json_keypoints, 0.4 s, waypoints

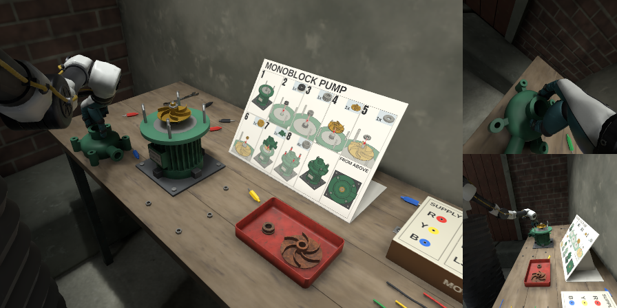R 622 -130 70, 0 1 -100, 77 64 1, 39, tips 14 17 124, 24 72 125, 6 71 125, -10 42 56, -22 42 51. Base. Camera -315 -439 592, 82 -9 -57, -12 -99 -1
{"arm": {"points": [621.2, -131.1, 190.3, 598.8, -149.2, 70.1, 644.5, -111.7, 70.4], "thumb": [14.3, 17.4, 124.1], "index": [23.8, 71.8, 125.4], "middle": [5.9, 71.3, 125.2], "ring": [-10.2, 41.6, 56.2], "little": [-21.8, 42.0, 51.2]}, "base": [0.0, 0.0, 0.000]}

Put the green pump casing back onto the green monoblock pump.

{"arm": {"points": [621.8, -130.2, 226.7, 604.7, -144.0, 106.7, 638.7, -116.2, 106.7], "thumb": [18.4, 49.3, 115.1], "index": [21.8, 54.5, 121.0], "middle": [5.4, 53.9, 118.9], "ring": [-10.1, 43.5, 55.3], "little": [-21.4, 41.8, 51.3]}}
